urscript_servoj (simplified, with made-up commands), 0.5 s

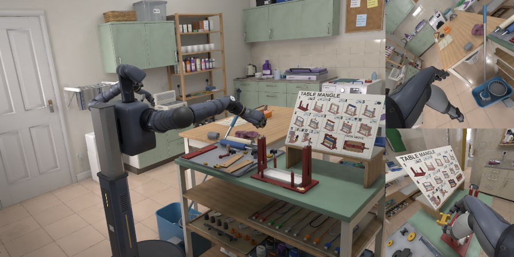R joints 57 116 -54 117 64 -52 109, 437 -586 276, 63 16 -76, 26 -97 1, 13, tips 16 27 124, 16 66 126, 6 45 63, -10 43 56, -22 42 51. L joints 93 85 -57 128 87 -91 42, 409 346 301, 0 1 -100, -100 0 0, 96, tips 15 12 123, 21 -106 124, 4 -106 125, -13 -107 122, -28 -104 102. Torso joints 693. Base. Camera -860 -1478 701, 66 71 -26, 71 -69 -8
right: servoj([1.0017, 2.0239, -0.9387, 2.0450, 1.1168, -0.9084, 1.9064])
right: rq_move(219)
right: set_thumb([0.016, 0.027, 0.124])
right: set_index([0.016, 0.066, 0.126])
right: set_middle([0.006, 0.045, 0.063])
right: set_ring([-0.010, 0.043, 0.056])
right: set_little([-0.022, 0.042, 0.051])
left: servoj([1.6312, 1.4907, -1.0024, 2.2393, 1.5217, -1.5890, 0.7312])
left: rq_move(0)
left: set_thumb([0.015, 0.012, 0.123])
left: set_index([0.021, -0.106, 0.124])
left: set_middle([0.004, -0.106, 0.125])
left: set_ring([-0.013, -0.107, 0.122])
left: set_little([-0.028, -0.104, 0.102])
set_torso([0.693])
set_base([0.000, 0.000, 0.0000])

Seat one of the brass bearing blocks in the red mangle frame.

right: servoj([0.9770, 1.9869, -1.0200, 2.1447, 0.8450, -1.1013, 2.3565])
right: rq_move(254)
right: set_thumb([0.019, 0.048, 0.117])
right: set_index([0.019, 0.044, 0.118])
right: set_ring([-0.011, 0.043, 0.056])
set_base([0.000, 0.000, -0.0004])
